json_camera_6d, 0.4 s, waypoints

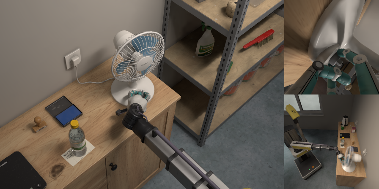R -10 8 1804, 12 -37 92, 11 -92 -38, 34, tips 0 29 103, 21 11 150, -21 11 150. Camera 1464, 4 -62 -79
{"arm": {"position": [-0.010, 0.008, 1.804], "rotation": [-0.987, -0.145, 0.066, 0.109, -0.918, -0.382], "gripper": 0.034, "thumb": [0.000, 0.029, 0.103], "index": [0.021, 0.011, 0.150], "middle": [-0.021, 0.011, 0.150]}}

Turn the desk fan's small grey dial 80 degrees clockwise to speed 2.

{"arm": {"position": [-0.010, 0.009, 1.803], "rotation": [-0.987, -0.147, 0.067, 0.111, -0.918, -0.380], "gripper": 0.036, "thumb": [0.000, 0.029, 0.103], "index": [0.027, 0.015, 0.150], "middle": [-0.027, 0.015, 0.150]}}
